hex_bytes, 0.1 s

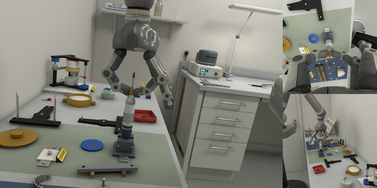R -3 157 567, 5 100 -1, 99 -5 -14, 7, tips 0 -18 157, 30 96 176, 0 13 159, -30 95 176. Camera 1181, 4 26 96, 99 -13 0

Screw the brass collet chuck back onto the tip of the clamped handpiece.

7FF7FB8007FE8027F5FFF8007D3813800800800800847821800800800
